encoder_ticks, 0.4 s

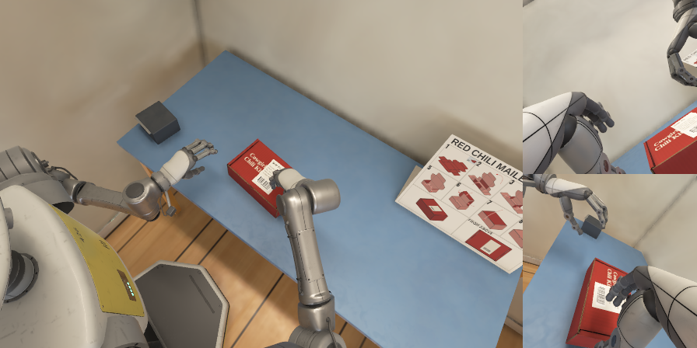R joints 45 32 -41 111 69 -78 -13, 581 -29 964, -1 0 -100, 16 99 0, 64, tips 12 11 134, 25 91 135, 7 91 135, -12 91 131. L joints -10 35 -46 130 -66 -61 81, 462 209 970, 76 11 -64, -64 -9 -76, 64, tips 12 -10 135, 25 -91 136, 7 -91 136, -11 -91 131. Torso joints 781. Base. Camera 282 -259 1828, 30 34 -89, 79 -61 3
2558,2417,1584,3309,2832,1165,1895,64,12,11,134,25,91,135,7,91,135,-12,91,131,1935,2450,1527,3532,1293,1348,2965,64,12,-10,135,25,-91,136,7,-91,136,-11,-91,131,781,0,0,2048

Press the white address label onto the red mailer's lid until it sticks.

2519,2489,1632,3377,2822,1161,1954,64,13,11,134,25,91,135,7,91,136,-11,92,131,1936,2450,1528,3531,1294,1348,2966,64,12,-10,135,25,-91,136,7,-91,136,-11,-91,131,781,0,0,2048
